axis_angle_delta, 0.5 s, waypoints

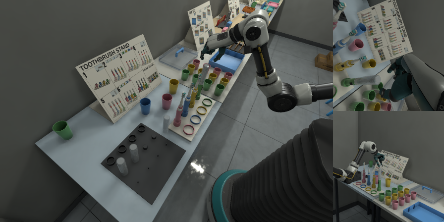R 623 -237 271, 13 -31 -94, 95 30 4, 29, tips 15 17 125, 15 77 125, 6 44 74, -10 40 66, -21 39 59. Base. Camera 578 456 643, 20 -62 -76, -92 -39 8

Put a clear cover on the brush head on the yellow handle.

position: 0.1 0.2 0.0; gripper: 2.9; thumb: 0.0 0.0 0.0; index: 0.0 0.0 0.0; middle: 0.0 0.0 0.0; ring: 0.0 0.0 0.0; little: 0.0 0.0 -0.1
base: 0.6 5.3 9.1
